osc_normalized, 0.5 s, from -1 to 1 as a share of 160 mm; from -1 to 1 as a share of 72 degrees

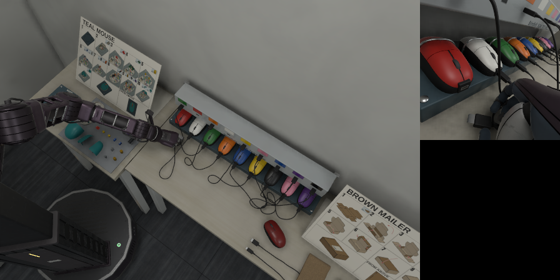R 223 -551 8, 29 -11 -95, -37 -93 0, 14, tips 14 20 91, 14 59 92, 5 37 63, -8 33 55, -18 33 50. Base. Camera -417 -574 1293, 43 -9 -90, -17 -99 2

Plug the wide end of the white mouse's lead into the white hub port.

[0.003, 0.001, -0.049, 0.000, 0.001, 0.005, 0.68, 0.000, 0.016, 0.001, 0.002, -0.022, -0.003, 0.000, 0.000, 0.000, 0.000, 0.000, 0.000, 0.000, 0.000, 0.000, 0.000, 0.000, 0.000]
